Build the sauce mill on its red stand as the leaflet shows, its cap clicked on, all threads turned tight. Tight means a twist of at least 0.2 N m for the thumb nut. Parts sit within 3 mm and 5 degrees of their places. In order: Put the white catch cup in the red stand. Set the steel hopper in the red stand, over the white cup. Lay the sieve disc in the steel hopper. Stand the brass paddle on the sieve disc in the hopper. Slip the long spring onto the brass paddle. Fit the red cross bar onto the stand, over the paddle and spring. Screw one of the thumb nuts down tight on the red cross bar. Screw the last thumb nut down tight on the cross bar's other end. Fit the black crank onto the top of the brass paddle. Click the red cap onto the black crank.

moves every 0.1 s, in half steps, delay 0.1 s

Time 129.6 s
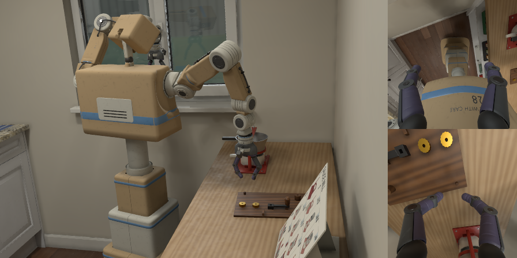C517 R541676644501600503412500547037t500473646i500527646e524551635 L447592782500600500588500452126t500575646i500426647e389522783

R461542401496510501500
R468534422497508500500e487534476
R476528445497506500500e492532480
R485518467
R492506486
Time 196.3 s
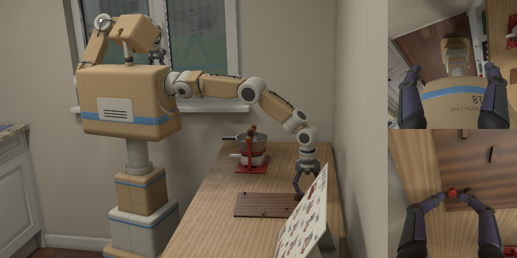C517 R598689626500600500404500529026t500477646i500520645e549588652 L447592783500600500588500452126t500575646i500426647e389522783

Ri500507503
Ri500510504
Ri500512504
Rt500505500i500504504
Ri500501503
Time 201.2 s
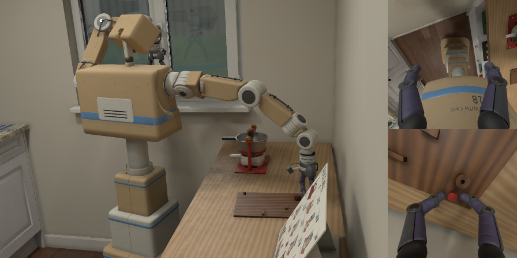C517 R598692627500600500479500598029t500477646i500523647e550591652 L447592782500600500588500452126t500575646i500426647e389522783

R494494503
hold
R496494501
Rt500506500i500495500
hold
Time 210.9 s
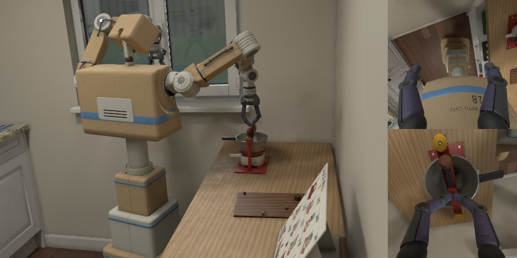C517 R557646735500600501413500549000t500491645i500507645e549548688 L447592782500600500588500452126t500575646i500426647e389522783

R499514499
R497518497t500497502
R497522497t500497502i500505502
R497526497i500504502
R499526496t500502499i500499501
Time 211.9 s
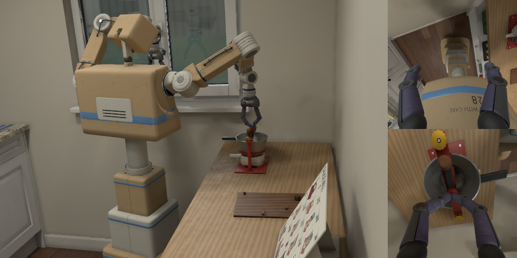C517 R558649736502600501413501549000t500491644i500503642e550549689 L446593782500600500588500452126t500575646i500426647e389522783

Ri500491498
Rt500509497i500490497
hold
Rt500511496i500489496
Rt500512496i500488495
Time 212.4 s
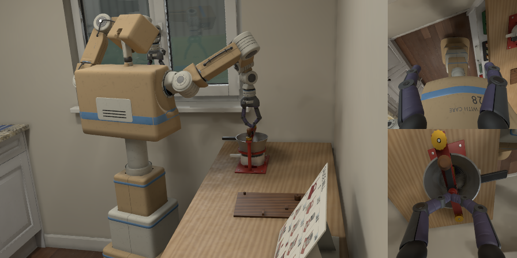C517 R558649736502600501413501549000t500491643i500503641e550549689 L446592782500600500588500452126t500575646i500426647e389522783

Ri500487495
Rt500513495i500486494
Rt500514495i500485494
Rt500514494i500484493
Rt500515494i500483492
Rt500516493i500481491
hold
Rt500517492i500480490
hold
hold
hold
Ri500479489
Rt500518492
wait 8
Rt500517492
hold
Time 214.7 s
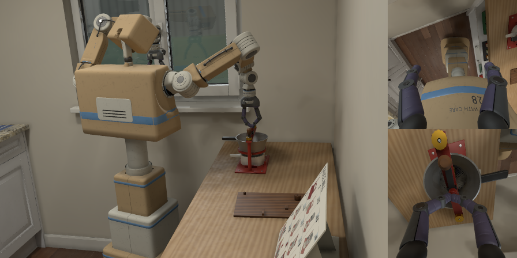C517 R558649736502600501413501549000t500492643i500502641e550549689 L446592782500600500588500452126t500575646i500426647e389522783

hold
Rt500518492
hold
hold
hold
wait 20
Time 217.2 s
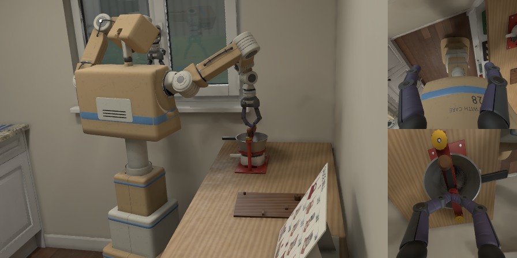C517 R558649736502600501413501549000t500492643i500502641e550549689 L446592782500600500588500452126t500575646i500426647e389522783

hold
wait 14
R496522496
R496514496
R496504496t500517492i500480490
R494496497t500511496i500487495
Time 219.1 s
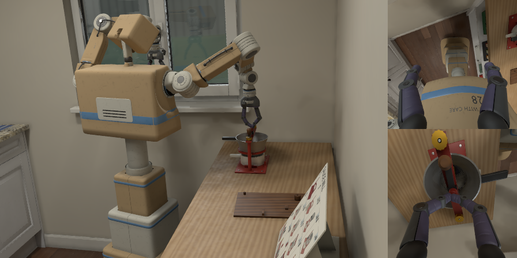C517 R558649736501600501413501549000t500492643i500502641e550549689 L447592783500600500588500452126t500575646i500426647e389522783

R494486497t500499500i500502501
R494474497t500492502i500512504
R494460497t500491502i500515504
R489446494t500481502i500524504
R479438487t500476501i500527502
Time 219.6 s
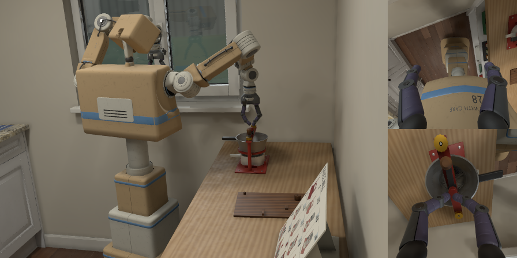C517 R558644735501600501413500549008t500486645i500511645e548547687 L447592783500600500588500452126t500575646i500426647e389522783

R459444473t500480500
R441454460
R434466456
R438474460
R449480469
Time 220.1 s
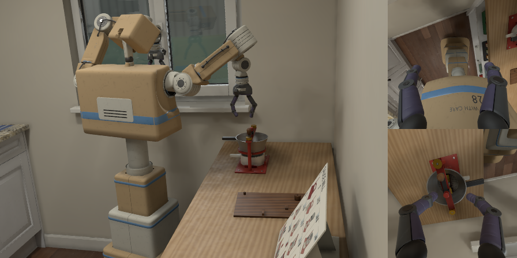C517 R547631728501600501413500549059t500462646i500537647e544541676 L447592782500600500588500452126t500575646i500426647e389522783

R463484477
R479490487
R490496496499500501500
hold
hold
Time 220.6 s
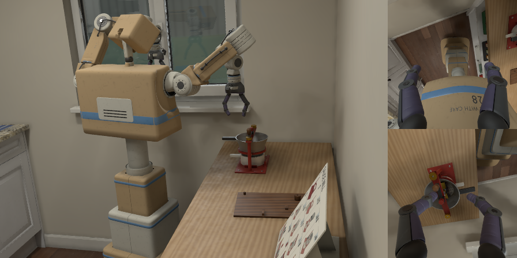C517 R539628723501600501413500549059t500461646i500537647e542541671 L447592782500600500588500452126t500575646i500426647e389522783

hold
hold
R497498497
hold
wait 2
R508508506500496500500t500512500i500489500
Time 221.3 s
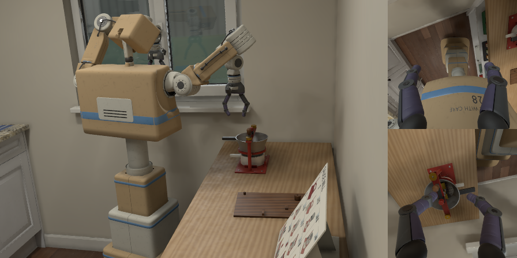C517 R539629723500600500413500549059t500461646i500537647e542541671 L447592782500600500588500452126t500575646i500426647e389522783

R523520517500492500500t500507499i500490498
R538530527500488500500t500504500i500496500
R549538533499484499500t500502500i500497500
R558548538499480499500t500513497i500484496
R559554540501478499500t500504500i500496500
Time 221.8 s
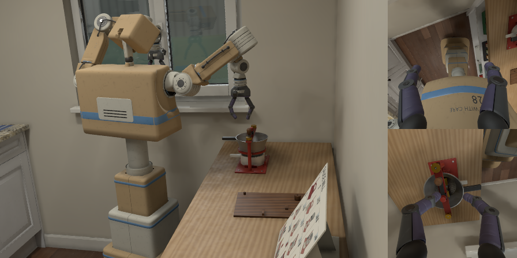C517 R547635728500600500409500541045t500468646i500530646e545543678 L447592783500600500588500452126t500575646i500426647e389522783

R545564531501484499500t500508498i500488497
R525568517501490499500t500497501i500505502
R510558507t500498501
R501542501
R496520499
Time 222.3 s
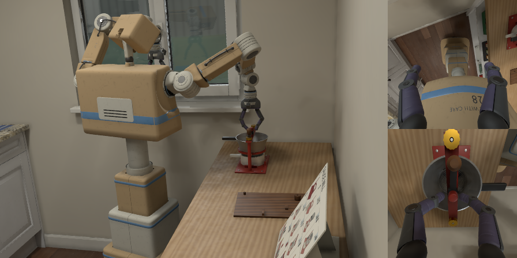C517 R558651735499600499405500530028t500476645i500521645e550550691 L447592783500600500588500452126t500575646i500426647e389522783

hold
R496498499i500501500
hold
Rt500505500i500495500
Ri500495500
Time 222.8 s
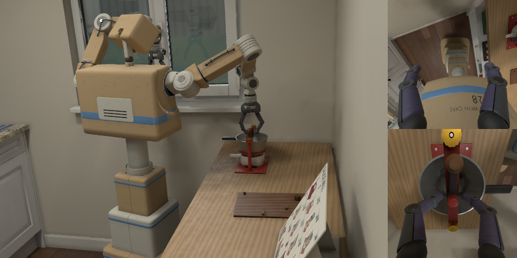C517 R558655735500600500404500530035t500474646i500526647e551552691 L447592782500600500588500452126t500575646i500426647e389522783

Rt500505500
Rt500505500i500495500
Rt500505500i500495500
Rt500505500i500495500
Rt500505500i500495500
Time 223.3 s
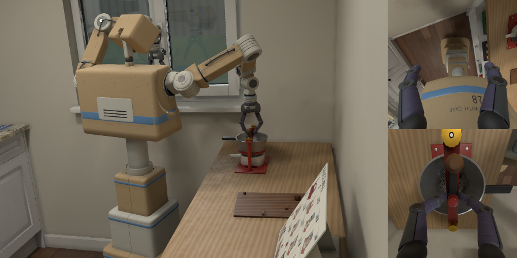C517 R558655735500600500404500530021t500482646i500519647e551552691 L447592782500600500588500452126t500575646i500426647e389522783

Rt500505498i500492497
Rt500510495i500484493
Rt500515493i500477489
Ri500479490
R497496500500496500500t500515494i500478491
R499496499500492500500
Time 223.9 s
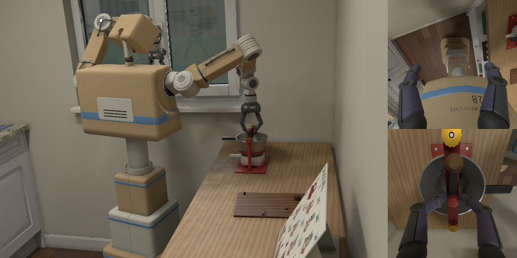C517 R558655735500600500404500530016t500484646i500517646e551552691 L447592782500600500588500452126t500575646i500426647e389522783

R497496497501492499500i500479491
hold
R496496499500500500500
hold
hold
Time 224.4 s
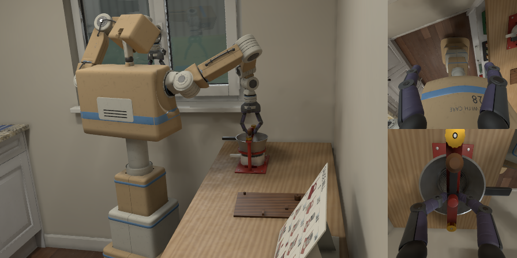C517 R558655735500600500403500525016t500484646i500517646e551552691 L447592782500600500588500452126t500575646i500426647e389522783

Rt500511496i500483494
Rt500504499i500494498
Rt500499500i500501500
R499496499t500497500i500503500
Rt500495500i500505500
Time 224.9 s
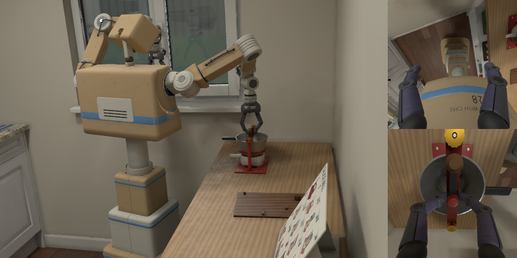C517 R558655735500600500403500526017t500483646i500517646e551552691 L447592782500600500588500452126t500575646i500426647e389522783

Rt500492500i500507500
Rt500494500
Ri500503500
R496494499
R496478499
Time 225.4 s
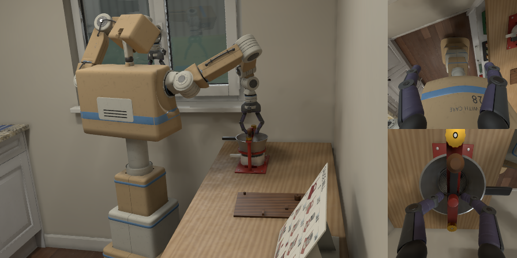C517 R558655735500600500403500526034t500475646i500525647e551552691 L447592782500600500588500452126t500575646i500426647e389522783

R496458499
R496434499
R490418496t500494500i500506500
R469420480t500487500i500513500
R445432464e482478450
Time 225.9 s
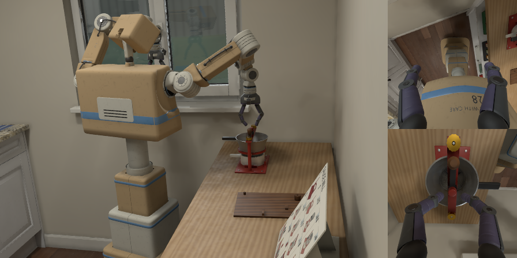C517 R557643735500600500403500526036t500473646i500526647e548545687 L447592782500600500588500452126t500575646i500426647e389522783

R431446453
R428458453
R444472463
R456480473
R475488486
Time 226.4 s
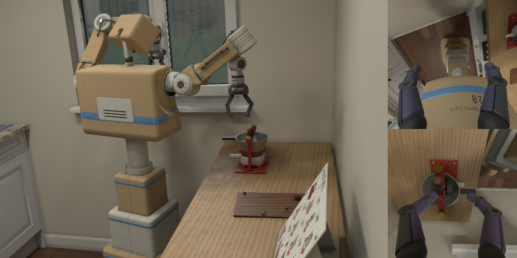C517 R542630725501600501403501526059t500462646i500538647e543541673 L447592782500600500588500452126t500575646i500426647e389522783

hold
hold
hold
hold
hold
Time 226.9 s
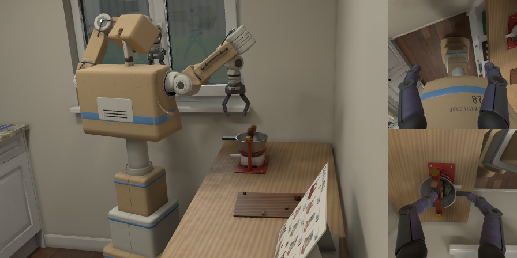C517 R540629723500600500403500526059t500462646i500538647e542541671 L447593783500600500588500452126t500575646i500426647e389522783

hold
hold
hold
hold
hold
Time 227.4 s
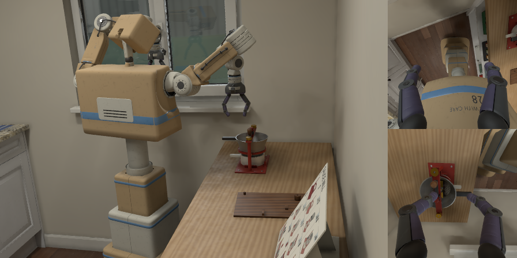C517 R540629723500600500403500526059t500462646i500538647e542541671 L447592782500600500588500452126t500575646i500426647e389522783

hold
hold
hold
hold
hold
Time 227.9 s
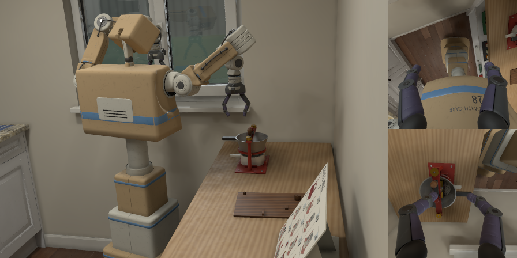C517 R540629723500600500403500526059t500462646i500538647e542541671 L447592782500600500588500452126t500575646i500426647e389522783

done
